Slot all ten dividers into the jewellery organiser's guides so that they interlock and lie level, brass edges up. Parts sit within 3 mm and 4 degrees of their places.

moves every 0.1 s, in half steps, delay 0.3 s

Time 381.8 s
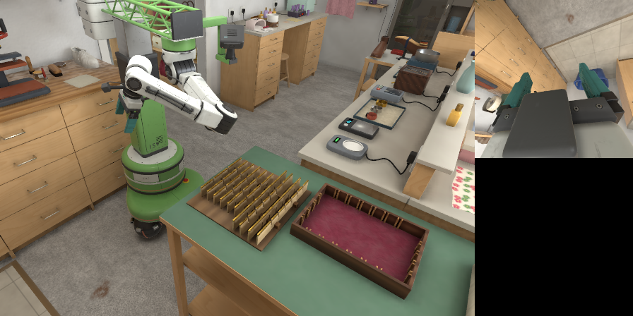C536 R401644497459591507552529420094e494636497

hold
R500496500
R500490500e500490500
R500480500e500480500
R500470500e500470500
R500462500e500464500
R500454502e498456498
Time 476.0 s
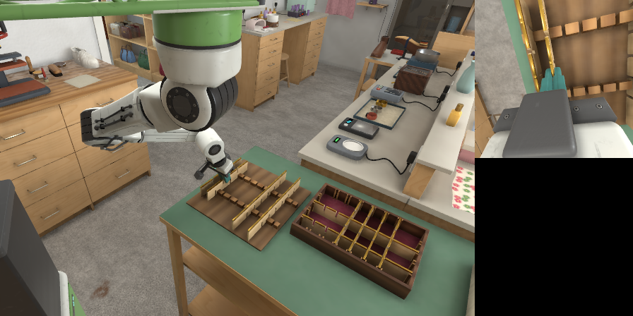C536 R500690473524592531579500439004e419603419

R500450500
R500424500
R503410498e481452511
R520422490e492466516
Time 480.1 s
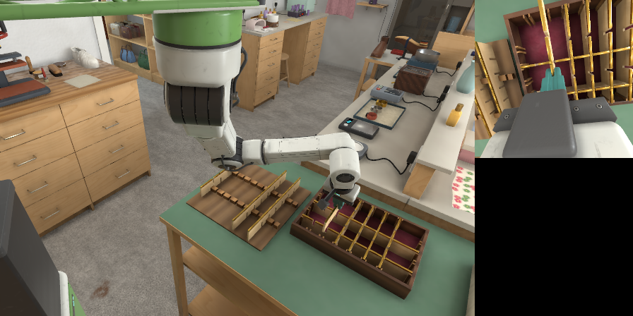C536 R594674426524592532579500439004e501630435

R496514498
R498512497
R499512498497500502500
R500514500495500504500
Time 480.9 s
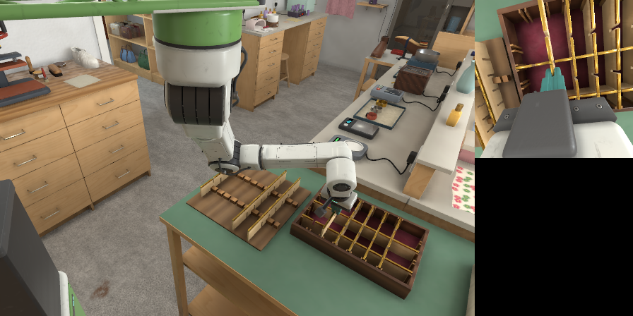C536 R594681426525591533579500439004e500632433

R500530500
R500532500
R500532500
R499526498e500500497
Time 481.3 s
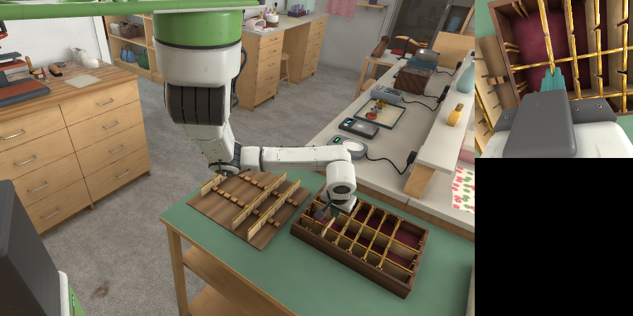C536 R594686426524592531579500439004e499633431

R499512498
R499500498
R499498498
hold
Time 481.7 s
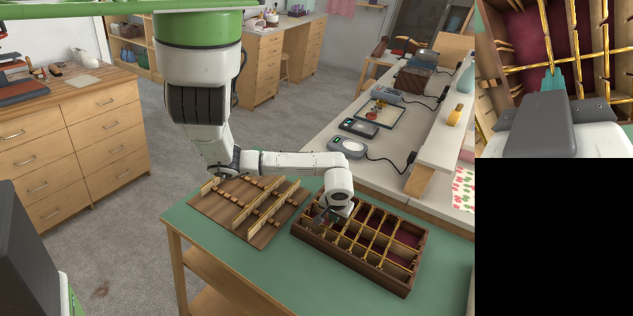C536 R594690426524592531579500439004e499633431

hold
R499498498500500500514
hold
hold
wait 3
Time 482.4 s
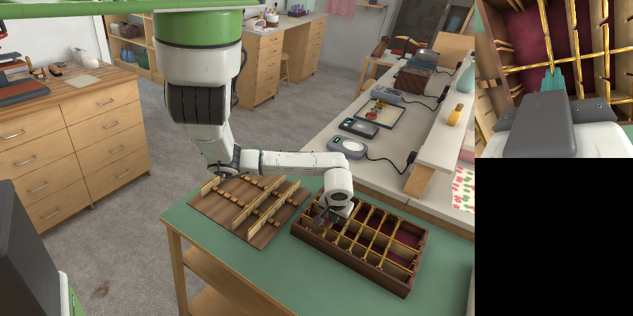C536 R594690426524592531579500439004e499633431

R501478502
R501442502
R490426507
R472438515498498501500
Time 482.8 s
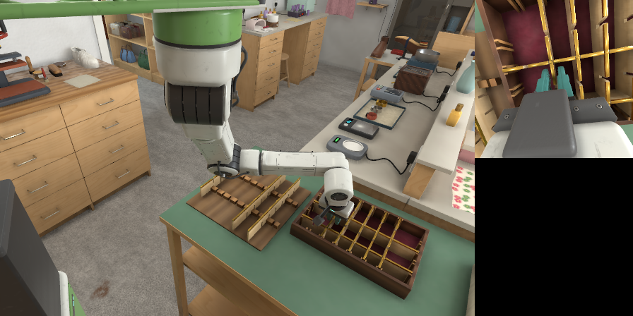C536 R594689426524592531579500439018e499633431

R449458532
R427472545498500504500e428484527
R413484553e413480526
R409494555497500502500e405478519
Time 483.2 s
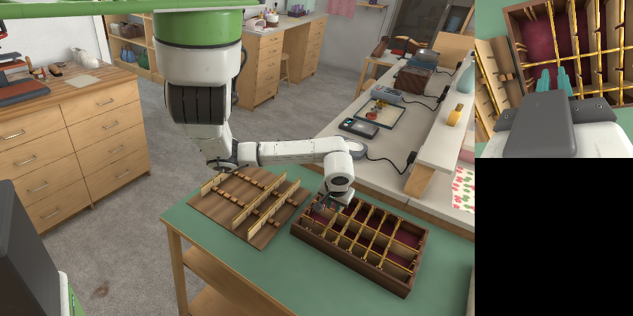C536 R588676429523592531580500440018e495631435

R409500555495500504500
R409500555
R409500555498500504500
R409500555496500505500
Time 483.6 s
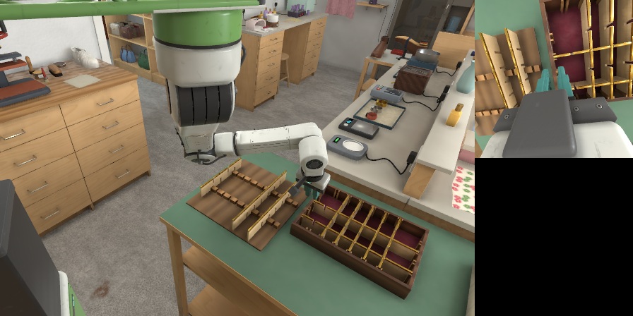C536 R567674442522593528580500439018e475626439

R409500555
R409500555497498502500
R409500555497498502500
R409500555495500504500
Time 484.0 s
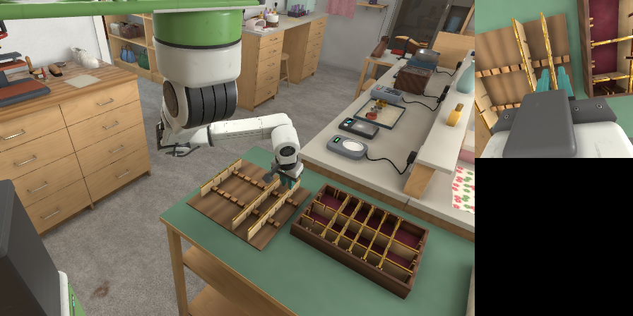C536 R548674454520594527579501439018e455619439

R411500554
R411500554497500502500
R411502554497500502500
R409506555498500504500
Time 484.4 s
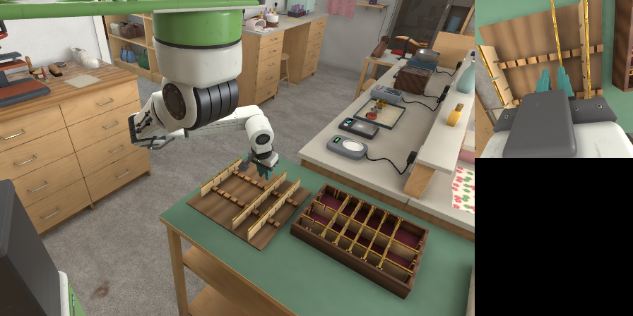C536 R531674464518595524580500440018e439611435

R409512555498500504500e456462483
R409518555497500502500
R419520548497500502500
R440516536497500502500
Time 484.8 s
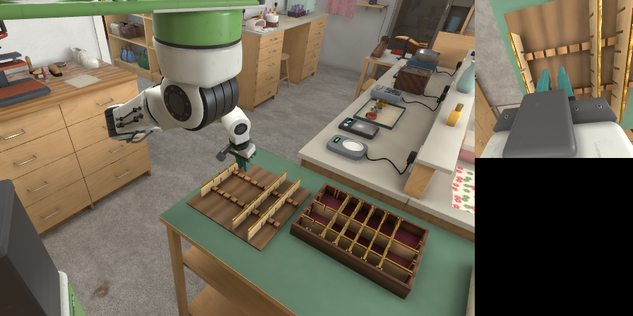C536 R512675476516596522580501440018e428603431

R464508521
hold
hold
R502500499
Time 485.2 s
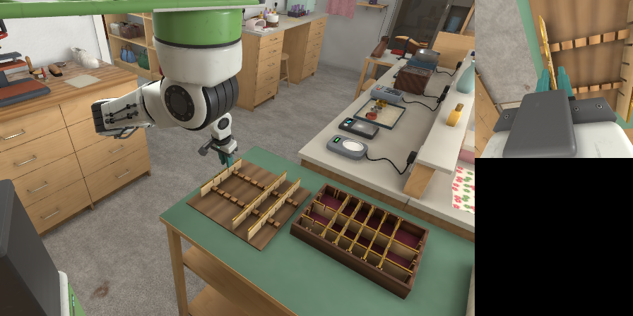C536 R499678484515597520580500440018e423600428

hold
R500500500
R500504500
R501520502
R501538502499500498500
R501546502
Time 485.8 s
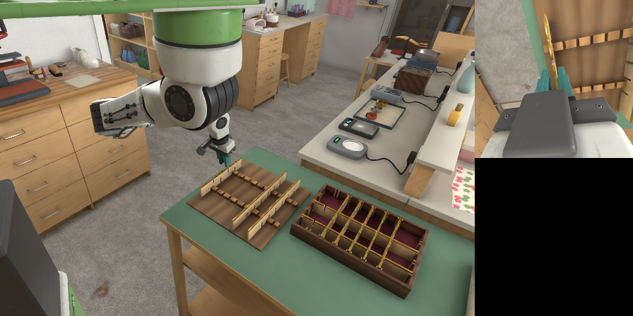C536 R499679484515597520580500440018e423600428

R500544500
R499534498
R500522500
R500510500
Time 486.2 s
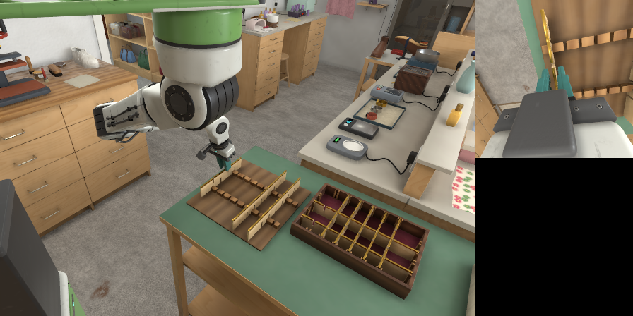C536 R499686484516597520580499440018e425605427

hold
hold
R500500500500500500482
hold
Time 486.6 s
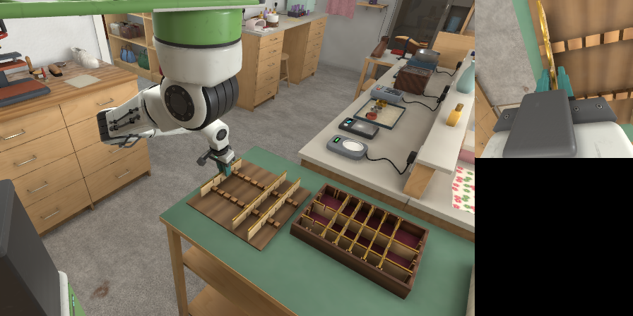C536 R499691484516597520580499440018e426606427

hold
hold
hold
hold
R500494500
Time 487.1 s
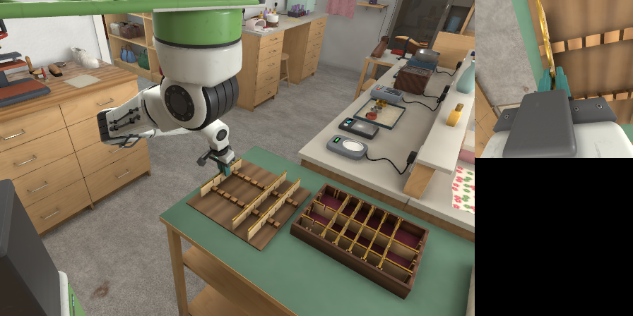C536 R499691484516597520580499440005e426606427

R500474500
R500450500
R499424498
R502410499500502500500e478452514
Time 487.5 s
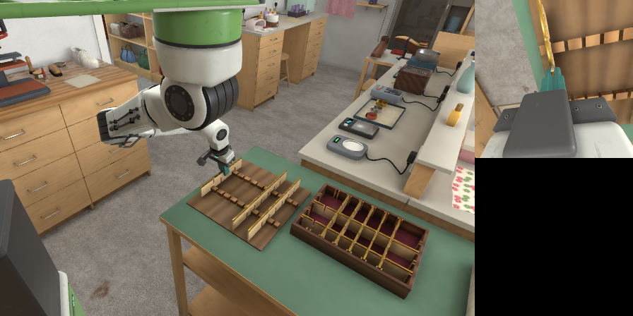C536 R499689484516597520580499439004e426605427

R509422496500508500500
R519446489500518500500
R529466482500528500500
R536476479500536500500
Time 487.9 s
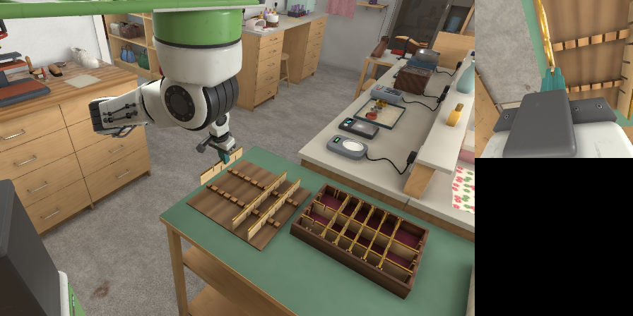C536 R500672484516597520578500438004e422597429

R540488476500540500500
R541496475500540500500
R538500475500540500500
R538500475500540500500
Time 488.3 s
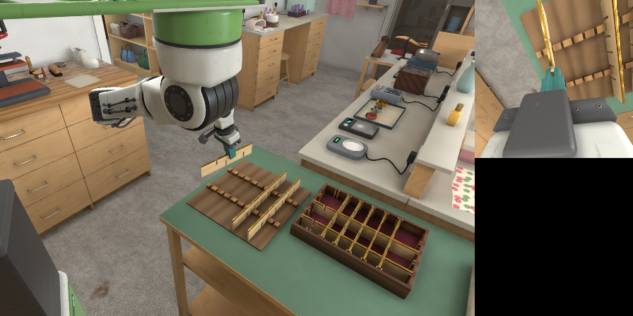C536 R507667480521597515561500421004e423593433

R540500476500540500500
R541500475500540500500
R538500475500538500500
R538500475500538500500
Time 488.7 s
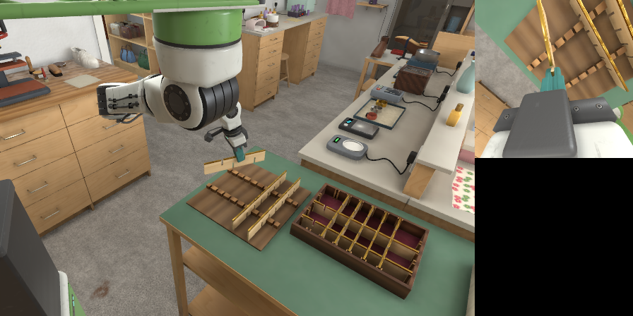C536 R515667475524597509535500406004e427592438

R538500475500540500500
R538498475498540501500
R538498475500540500500e532490531
R538500475500540500500
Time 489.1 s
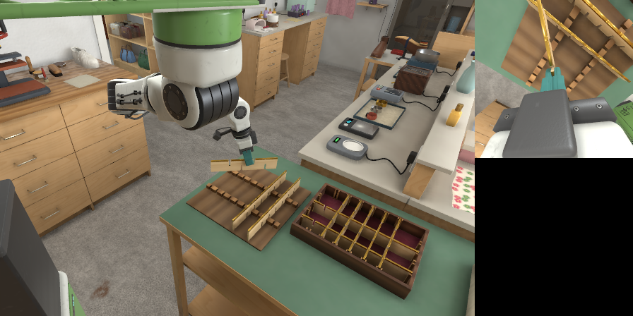C536 R523667469526597502507500400004e432591443

R538500475500540500500
R538498475500540500500
R537498476500540500500
R537500476500538500500
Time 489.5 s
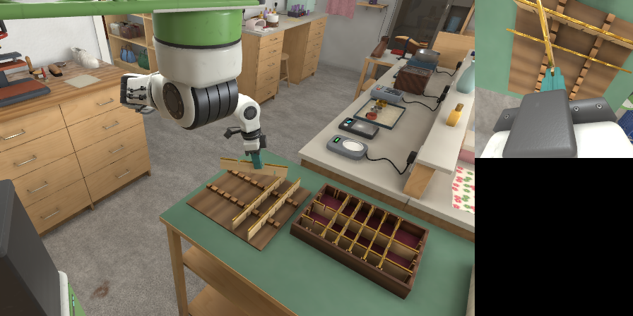C536 R533667463524597493473500404004e439590449

R537500476500538500500
R538500475500540500500
R537500476500540500500
R537498476500540500500
